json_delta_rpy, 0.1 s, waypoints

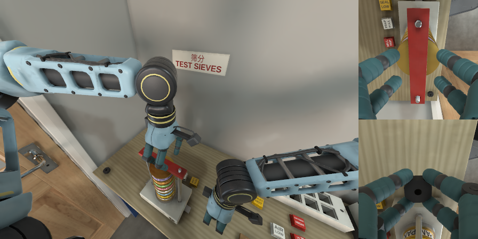R 284 -58 125, 0 0 -100, -97 26 0, 10, tips 19 -13 130, 19 13 130, -19 12 130, -19 -12 131. L 330 114 307, 1 2 -100, -96 27 0, 40, tips 18 28 131, 19 -28 131, -19 -28 131, -19 28 131. Base. Camera 137 23 601, 77 20 -61, 25 -97 0

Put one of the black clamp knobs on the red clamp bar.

{"right": {"position": {"x": 0.3, "y": 3.1, "z": 13.6}, "rotation": {"roll": -0.1, "pitch": 0.0, "yaw": -0.2}, "grip": 0.00, "thumb": {"thumb_x": -0.1, "thumb_y": 3.4, "thumb_z": -0.8}, "index": {"index_x": 0.0, "index_y": -4.3, "index_z": -1.7}, "middle": {"middle_x": 0.0, "middle_y": -4.6, "middle_z": -1.8}, "ring": {"ring_x": 0.0, "ring_y": 5.3, "ring_z": -2.3}}, "left": {"position": {"x": 0.9, "y": 9.4, "z": 7.5}, "rotation": {"roll": -0.2, "pitch": 0.4, "yaw": -0.4}, "grip": 0.33, "thumb": {"thumb_x": 0.0, "thumb_y": -3.0, "thumb_z": 0.0}, "index": {"index_x": 0.0, "index_y": 3.0, "index_z": 0.0}, "middle": {"middle_x": 0.0, "middle_y": 3.0, "middle_z": 0.0}, "ring": {"ring_x": 0.0, "ring_y": -3.0, "ring_z": 0.0}}, "base": {"forward": 0.1, "left": -0.1, "turn_left": 0.0}}
